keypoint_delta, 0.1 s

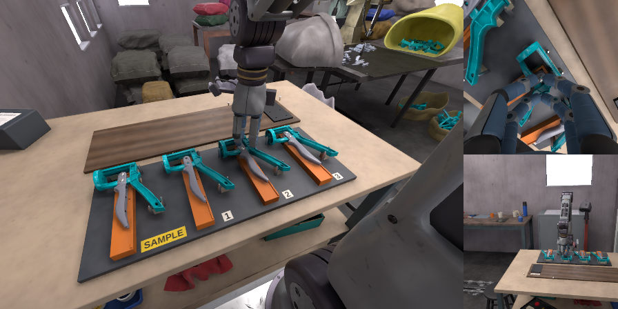R 39 296 378, -1 100 -1, 24 1 97, 7, tips 18 -12 147, 18 11 146, -18 7 147, -18 -7 147. Base. Head -22 42. Camera 359, 0 68 74, 100 0 0

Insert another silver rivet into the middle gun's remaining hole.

R500502500501500504499500496t500502499i500499500m500498500r500503499 B500500500
